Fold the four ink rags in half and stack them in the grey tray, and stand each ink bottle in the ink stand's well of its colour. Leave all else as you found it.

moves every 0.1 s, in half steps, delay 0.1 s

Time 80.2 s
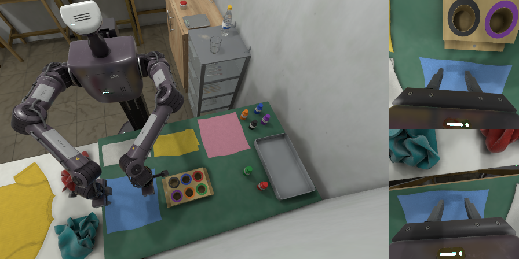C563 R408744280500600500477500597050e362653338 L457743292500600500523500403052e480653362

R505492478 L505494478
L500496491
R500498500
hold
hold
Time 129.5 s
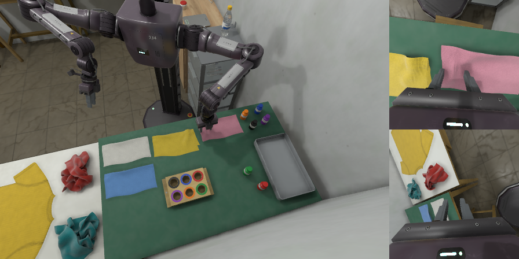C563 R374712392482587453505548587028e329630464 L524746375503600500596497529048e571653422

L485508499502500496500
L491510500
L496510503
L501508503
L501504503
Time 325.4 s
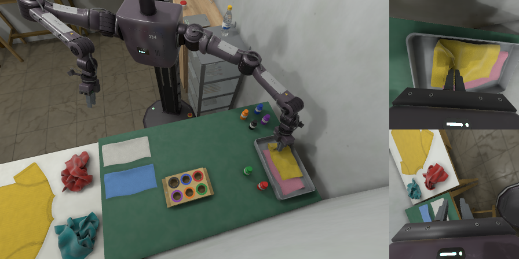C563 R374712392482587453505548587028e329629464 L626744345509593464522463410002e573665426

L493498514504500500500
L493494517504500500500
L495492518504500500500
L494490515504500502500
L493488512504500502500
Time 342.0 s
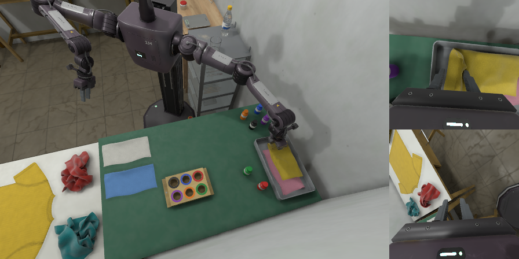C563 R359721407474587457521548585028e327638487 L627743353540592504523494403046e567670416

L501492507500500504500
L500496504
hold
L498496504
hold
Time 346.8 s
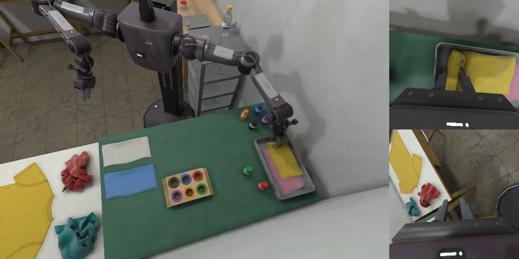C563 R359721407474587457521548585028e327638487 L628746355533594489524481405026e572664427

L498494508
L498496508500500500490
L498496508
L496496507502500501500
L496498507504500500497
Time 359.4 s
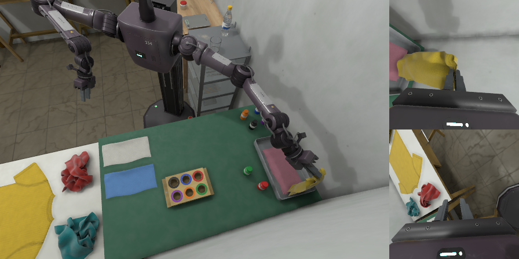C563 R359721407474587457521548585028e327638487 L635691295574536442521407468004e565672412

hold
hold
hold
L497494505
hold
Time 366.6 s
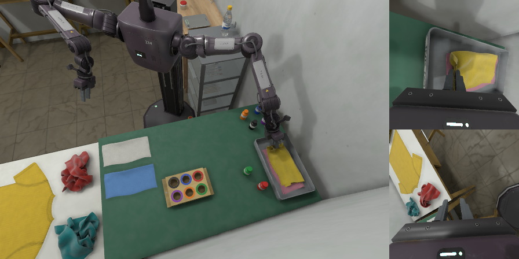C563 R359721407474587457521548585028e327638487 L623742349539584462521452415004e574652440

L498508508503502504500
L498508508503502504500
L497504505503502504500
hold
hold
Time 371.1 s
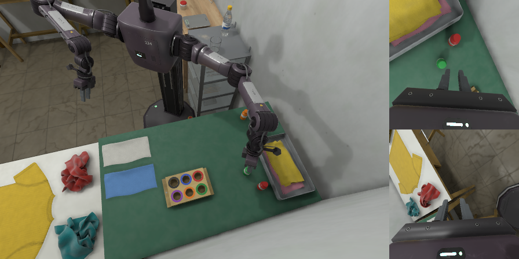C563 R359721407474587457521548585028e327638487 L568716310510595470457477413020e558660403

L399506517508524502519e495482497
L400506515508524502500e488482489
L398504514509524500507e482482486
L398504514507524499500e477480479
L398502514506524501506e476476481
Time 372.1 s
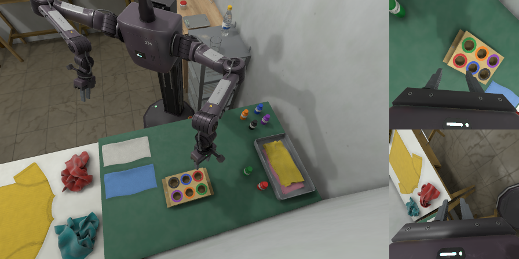C563 R358721407474587457521548585028e327638487 L512720317499598482422488439064e547648395

L405512531506518501505
L406516537504516500500
L410518538504516500506
L411520541504516500500
L411520541504514502506e459492479
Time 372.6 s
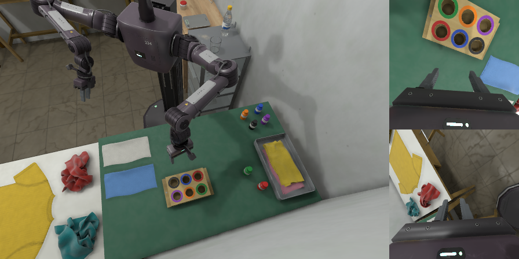C563 R358721407474587457521548585028e327638487 L486725327497599487413491452075e538647390

L412520542506514501500e455492479
L411518541506514501505
L410518543504514500500
L411520541504516500506
L412520542504516500500
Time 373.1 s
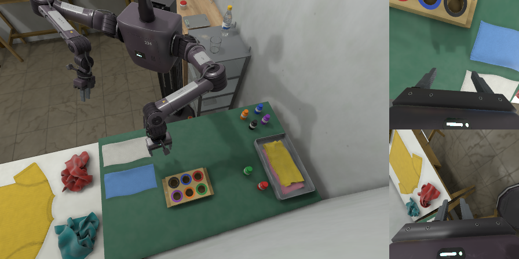C563 R358721407474587457521548585028e327638487 L461731338495600493407493464092e525647384

L412520542506514501505
L413518540506514501500
L422516536504512502503e437502487
L439512529502510501500
L466508518502506501500
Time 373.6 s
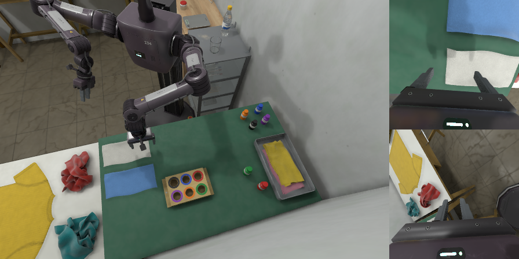C563 R358721407474587457521548585028e327638487 L439736348495600498403494475100e508648380

L489502508
L501498503
hold
hold
hold
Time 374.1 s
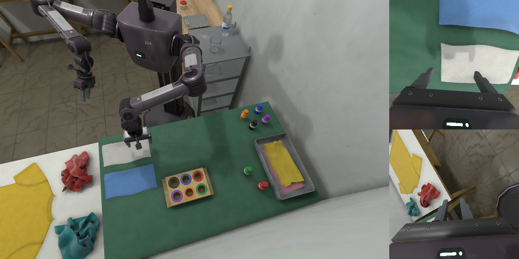C563 R358721408474587457521548585028e327638487 L437737349494600498403494476100e507648379

L502500501
L504500500
hold
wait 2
L502504501
L500510500
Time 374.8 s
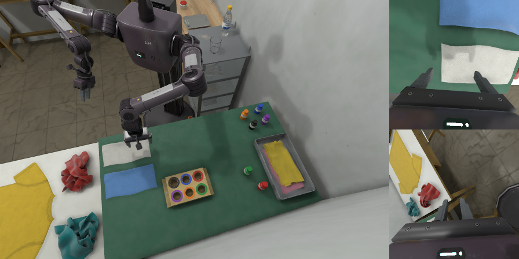C563 R358721408474587457521548585028e327638487 L438737348494600498403494476100e507648379

L499518502
L497522501
L498524499
L498524499
L497524501
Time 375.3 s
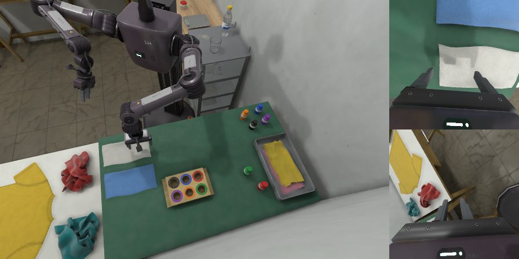C563 R358721407474587457521548585028e327638487 L437743348494600498403494476100e506652378

L496524503500502500500
L497518501
L500512500
L502506501
hold
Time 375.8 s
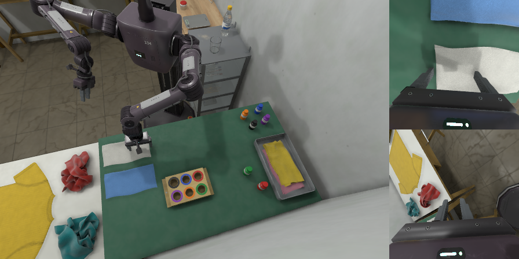C563 R358721408474587457521548585028e327638487 L436748348494600499403494477100e504654378

hold
L501502503
L502504501
L500504500
hold
L496502500
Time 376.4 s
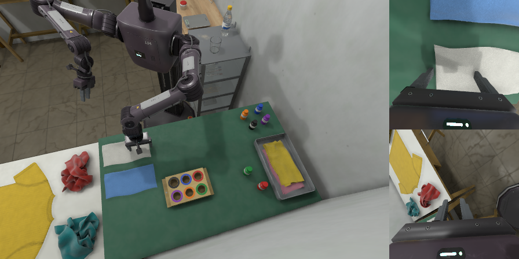C563 R358721408474587457521548585028e327638487 L436749348495600499403495476100e503654378

L494502499
L491502500
L491502500
L491502500
hold
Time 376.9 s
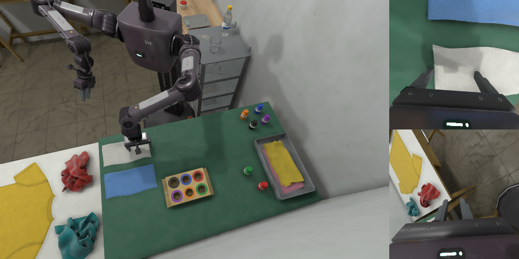C563 R358721408474587457521548585028e327638487 L435749348496600499403495476100e501655378

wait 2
L497500501
L499498502
L499494502
L499492502
L500492500
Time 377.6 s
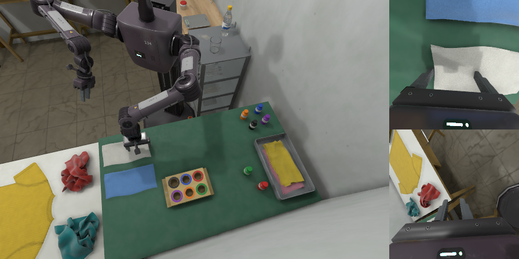C563 R358721407474587457521548585028e327638487 L434748347495600499403495477100e502654378

L500492500
L497490501
L497490501
L497490501
L497492501
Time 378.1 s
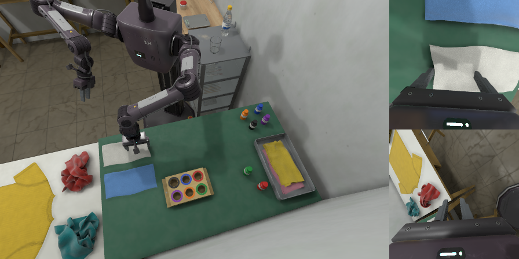C563 R358721408474587457521548585028e327638487 L433746347494600498403494477100e501653378

hold
hold
hold
L499496502
L496492500
L494490499
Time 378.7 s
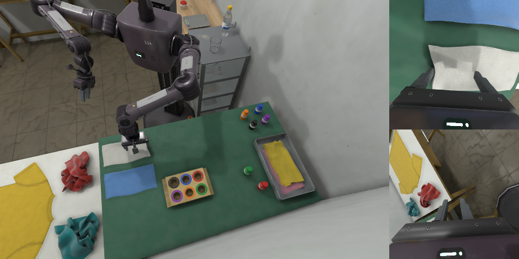C563 R358721408474587457521548585028e327638487 L432745347494600498403494477100e500653378

L494492499
L494492499
L494492499
L493494501
L495496502
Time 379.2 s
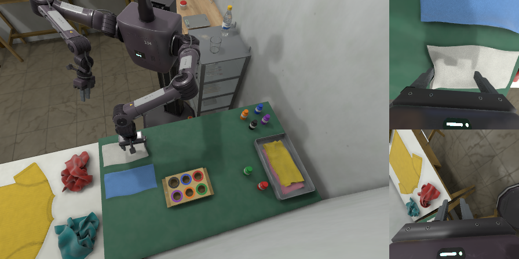C563 R358721408474587457521548585028e327638487 L429743346494600498403494477100e498652378

hold
L502498501
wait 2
L502504501
L499508502500500500490
L499510502
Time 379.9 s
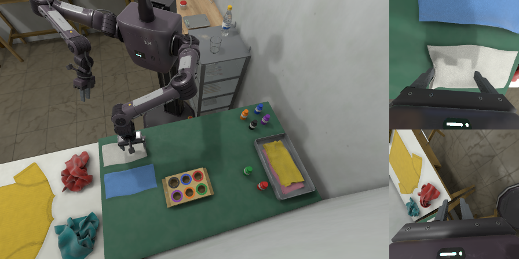C563 R358721408474587457521548585028e327638487 L429743346494600499403494477100e497653378

L500510500500500500480
L506510501
L510508503499500502486
L513504505
L513502505500500500490
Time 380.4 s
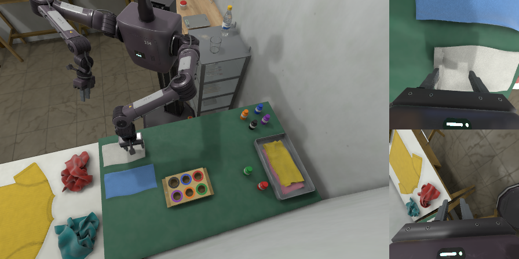C563 R358721408474587457521548585028e327638487 L429746346494600498403494477070e498654378

L513500505
L512500504500500500490
L512500504
L513500505500500500490
L513498505
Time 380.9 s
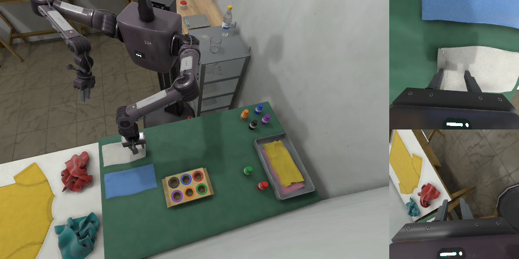C563 R358721408474587457521548585028e327638487 L432747347494600499403494477044e501654378

L513498505500500500490
L513500505
L513500505500500500490
L513500505
L513498505e506496501
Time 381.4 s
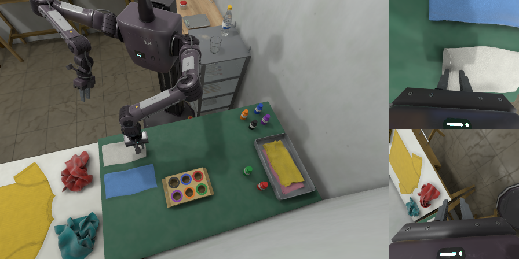C563 R358721408474587457521548585028e327638487 L436747348494600499403494477020e504654378

L512498504e504492502
L512500504
hold
hold
L502498501
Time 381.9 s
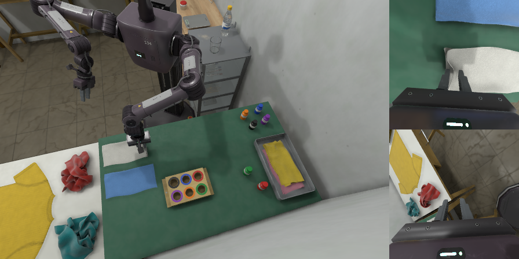C563 R358721408474587457521548585028e327638487 L438747348495600499403494477020e506653378

hold
L502498501500500500507
L504496502
L505494503499500502512
L505494503
L507496504500500500506
L507498504
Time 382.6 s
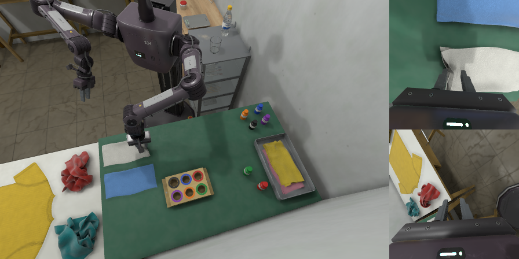C563 R358721408474587457521548585028e327638487 L439746348494600498403494477036e507652378

L507500504
L505502503
L504502502
L504502502
L504502502
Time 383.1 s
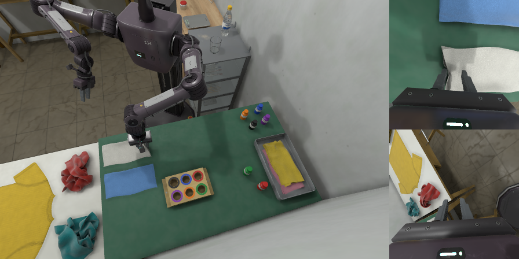C563 R358721408474587457521548585028e327638487 L440747349494600499403494477036e508653378

hold
L501500503
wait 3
L503500504500500500486
L505500507500500500478
L507498508
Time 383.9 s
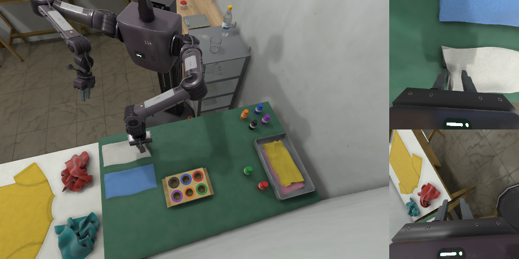C563 R358721408474587457521548585028e327638487 L440747349494600499403494477036e508653378

L507498504500498500464
L508498502
L508500502500500500500
L505500503
L505500503
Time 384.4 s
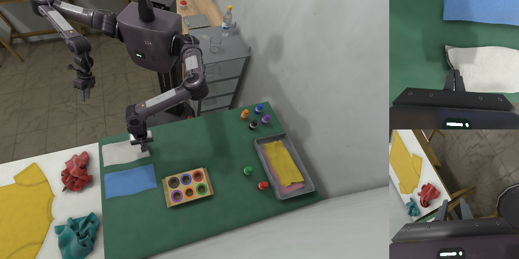C563 R358721408474587457521548585028e327638487 L441747350494600499403494476002e510653379

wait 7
L503500504
hold
hold
L501494503
L499488502
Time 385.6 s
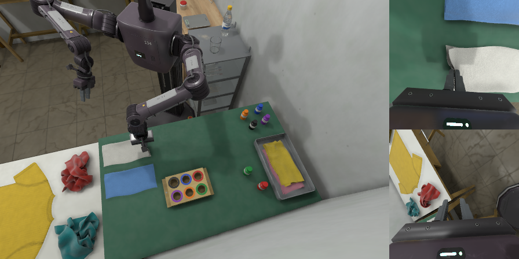C563 R358721407474587457521548585028e327638487 L442747350494600499403494476002e510653379

L497478501499500502500
L496472500
L496470500499498502500
L494470499496498503500
L494470499496496503500
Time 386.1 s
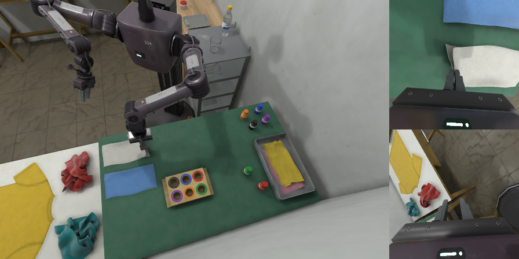C563 R358721408474587457521548585028e327638487 L440740350493600497403492476002e511650379

L496472500496496503500
L497478501496498503500
L497484501497498501500
L499490502
hold
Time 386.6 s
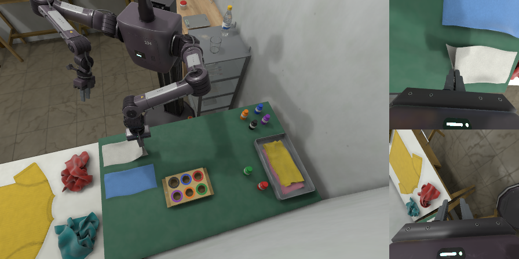C563 R358721408474587457521548585028e327638487 L439735349492600494404491473002e511648380

hold
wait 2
L496488500499500506500
L488474498499500511500
L480458496497500514500
L474448498496500516500
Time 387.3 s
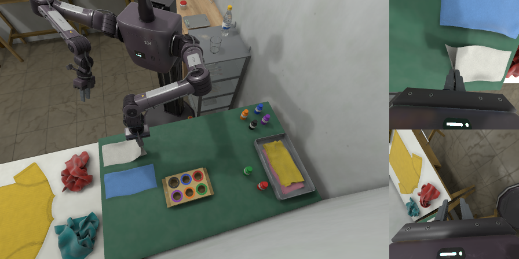C563 R358721407474587457521548585028e327638487 L436731349487599494405485473002e514647380

L472442497497500519500
L471440494496500520500
L474440493496500520500e514486507
L477440492497500519500
L477438492496498520500
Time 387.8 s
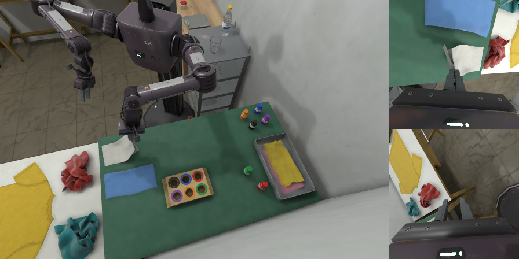C563 R358721407474587457521548585028e327638487 L429715347469595490409468474002e519644383

L480434492492496523500
L482432491492494523500
L487432491492492523500
L493432487491492525500
L504432484491492525500
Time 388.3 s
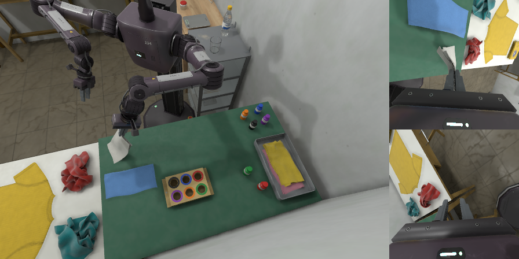C563 R358721408474587457521548585028e327638487 L423697344451585482419448472002e527644385

L520436479491488522500e544504519
L536440474490480519500e542500522
L549448471492478516500
L560456468493478514500
L564460468493478514500
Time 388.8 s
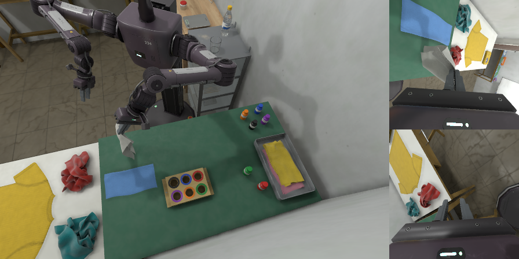C563 R358721408474587457521548585028e327638487 L432681337440573467435432466002e541646392

L566462469491478513500
L569464468492476511500
L569468471492478511500
L573474473493480510500
L580480472494480508500e537516533
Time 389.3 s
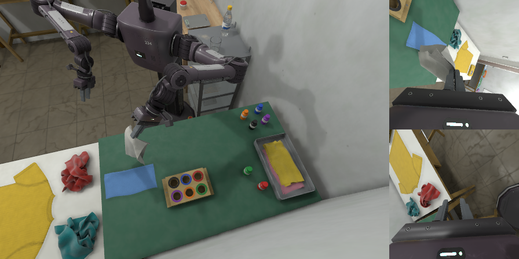C563 R358721407474587457521548585028e327638487 L451672327441563449452422460002e554651401

L585486475495480506500e536518535
L586490478494480503500e532522533
L586494478495482502500e527522530
L586496478495482502500e528524533
L588496479494480503500e525522534
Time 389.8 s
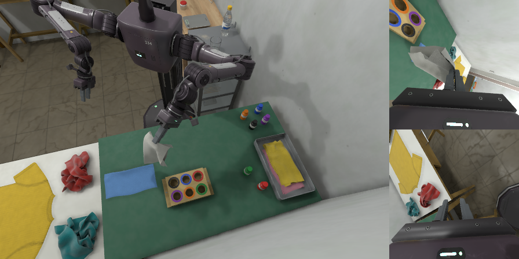C563 R358721407474587457521548585028e327638487 L475669320449557436463418456002e563657411

L587494480494482503500
L588494479494482503500
L585494479494482503500
L585494479494482503500
L588494479495480504500
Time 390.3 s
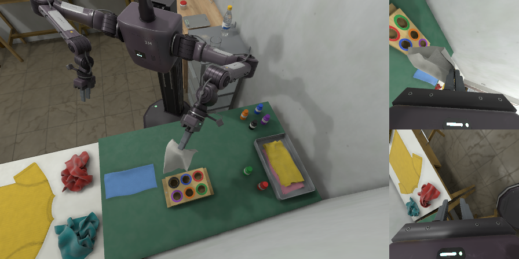C563 R359721407474587457521548585028e327638487 L499668313459551425474414456002e569664420

L587492480494480503500
L587494480495482502500
L587494480495482502500
L585492479494482503500
L586494482494482503500
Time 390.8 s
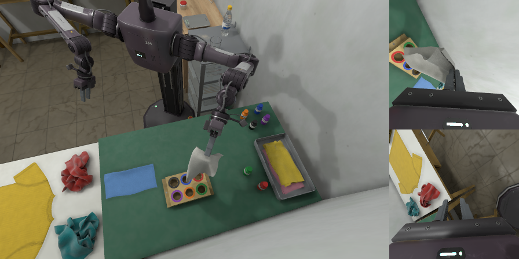C563 R359721407474587457521548585028e327638487 L524667307472547416484412456002e572668426

L586496487494482503500
L584496490495482502500
L582496491493484501500e502514510
L578498494494486499500e500516509
L579498496494488499500
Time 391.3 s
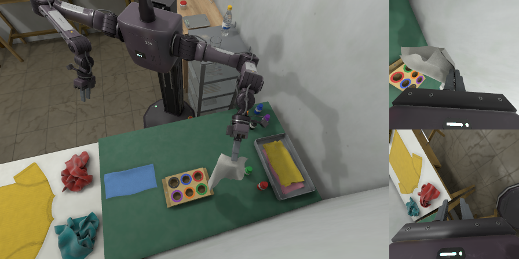C563 R359721407474587457521548585028e327639487 L548667302485542410493409459002e573671430

L579496496493488501500
L579502496495486502500
L581498497496486500500
L579498496494486499500
L579496496493486501500
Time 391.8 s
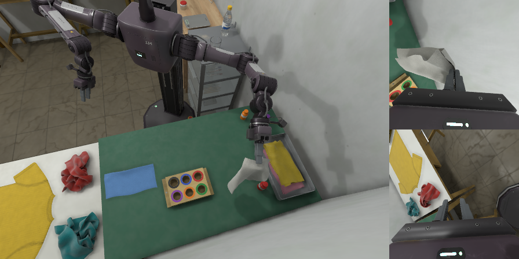C563 R359721407474587457521548585028e327638487 L570667300496537407497407463002e574672433

L581498497493486501500
L581498497494486499500
L581498497494486499500
L579498496496488500500e495502488
L579498496493488501500
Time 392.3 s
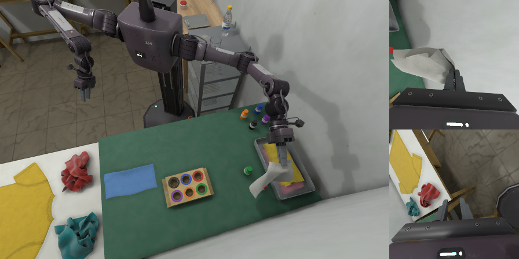C563 R359721407474587457521548585028e327638487 L593668298508532406502405468002e574672433

L579502496493486501500
L577510500496486500500
L564510499496490500500
L552510500496494500500
L546514499496496498500
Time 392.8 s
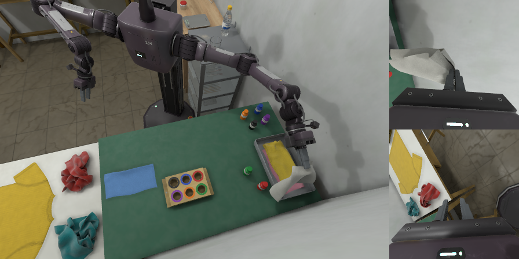C563 R359721407474587457521548585028e327638487 L613670297518527405505404473002e573670430

L543516500496496498500
L540518501
L540520501497498501500
L541520499496496500500
L539522498
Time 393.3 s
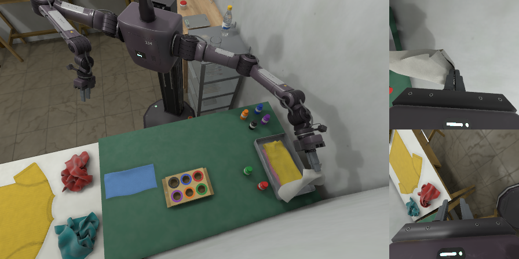C563 R359721407474587457521548585028e327638487 L626676296520525405505403476002e571668425

L538522500498498499500
L538518502496496498500
L530514502
L521510502
L510502503
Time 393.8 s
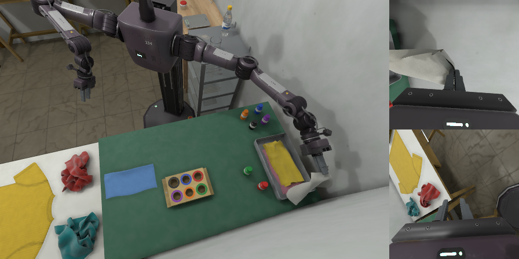C563 R359721407474587457521548585028e327638487 L636682295523523405505403478002e568666418

hold
hold
hold
hold
L497496505
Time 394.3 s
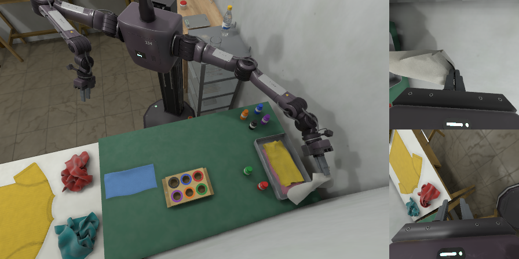C563 R359721407474587457521548585028e327638487 L637682295523523405505403478002e568666418

L495494506
L494494508
L495494506
hold
hold
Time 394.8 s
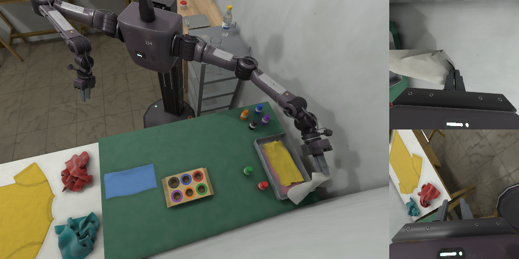C563 R359721407474587457521548585028e327638487 L636682295523523405505403478002e569666419

hold
hold
hold
hold
hold
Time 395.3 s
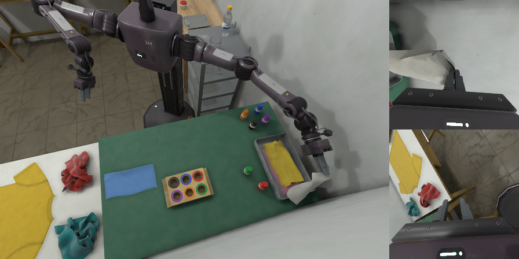C563 R359721407474587457521548585028e327638487 L636682295523523405505403478002e569666419

hold
hold
hold
hold
hold
